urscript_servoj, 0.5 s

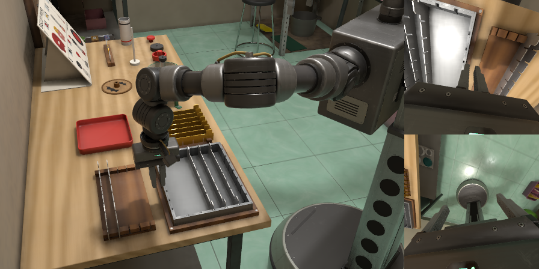R joints 161 8 -124 113 -39 57 -160, 380 -72 333, 0 0 -100, 0 -100 0, 110. L joints 11 111 -30 98 -69 18 63, 296 681 76, 0 -1 -100, 52 86 0, 11. Torso joints 598. Camera -356 1223 826, 55 -60 -58, -73 -68 0
servoj([2.8120, 0.1419, -2.1665, 1.9636, -0.6806, 0.9935, -2.8001]) # right
rq_move(0) # right
servoj([0.1931, 1.9365, -0.5236, 1.7128, -1.2024, 0.3181, 1.0977]) # left
rq_move(228) # left
set_torso([0.598])

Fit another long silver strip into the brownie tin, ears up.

servoj([-0.5365, 1.9818, -0.0673, 1.1271, -1.1257, 0.5857, 0.8207]) # left
